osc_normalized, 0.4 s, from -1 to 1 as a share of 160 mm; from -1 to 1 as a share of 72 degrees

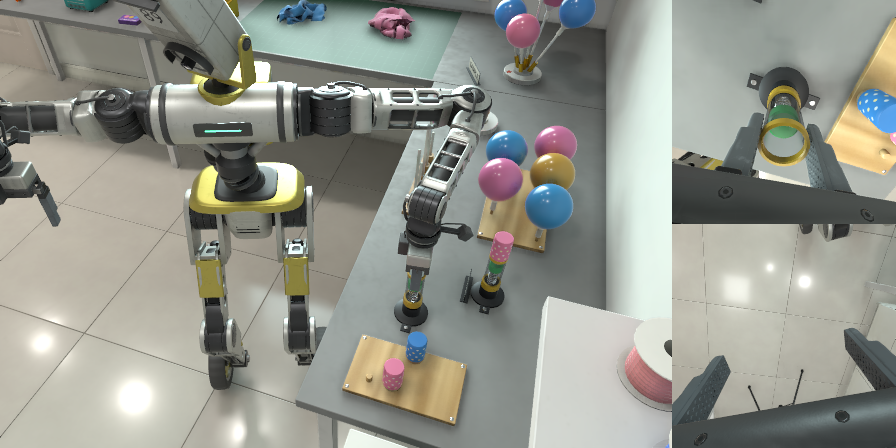R 283 -370 318, 0 0 -100, 0 100 0, 110. L 289 396 128, 0 0 -100, 97 -24 0, 39. Base. Camera 1044 206 1030, -72 2 -70, 3 100 -1

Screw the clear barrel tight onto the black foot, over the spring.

[0.000, 0.000, 0.000, 0.000, 0.000, 0.000, -1.00, 0.002, 0.000, -0.002, 0.000, 0.000, -0.653, 0.40, 0.000, 0.000, 0.000]
